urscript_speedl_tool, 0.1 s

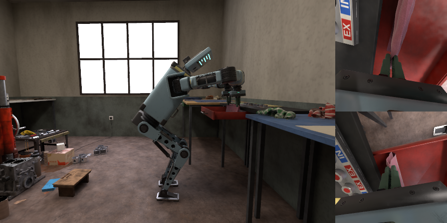R 570 102 1346, 9 100 -1, -100 9 3, 3. L 573 102 1554, 9 100 -1, -100 9 2, 7. Base. Camera 921, 0 11 99, 100 0 0

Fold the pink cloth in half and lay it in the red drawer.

speedl(in_tool([0.001, 0.059, 0.045, 0.22, 0.03, 0.00]), a=5) # right
rq_move(255) # right
speedl(in_tool([-0.001, 0.060, 0.045, 0.19, 0.00, 0.00]), a=5) # left
rq_move(241) # left
set_base([0.000, 0.000, 0.00])
